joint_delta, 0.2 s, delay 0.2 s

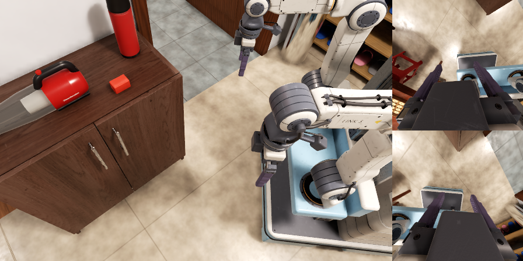R joints -2 -4 101 0 84 2, 584 -173 841, 0 0 -100, 0 -100 0, 65. L joints 13 -8 87 0 101 -13, 545 244 926, 0 0 -100, 0 -100 0, 80. Torso joints 350. Camera 684 518 1528, 4 -51 -86, -99 -11 2

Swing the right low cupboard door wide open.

R432543543507337495465 L500500501500500500500
